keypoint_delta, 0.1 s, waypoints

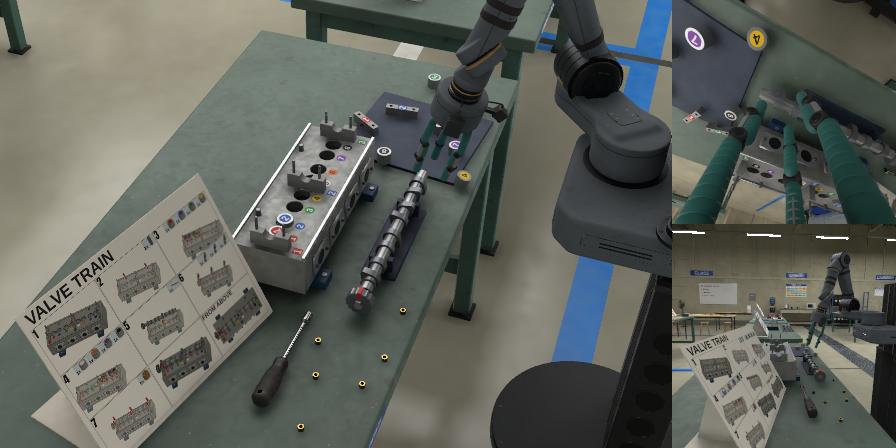R 205 1214 1573, -22 97 14, 71 25 -66, 52. Base. Camera 1320, 0 66 75, 100 -1 0

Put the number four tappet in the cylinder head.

R564521537495496501489500511 B500500500
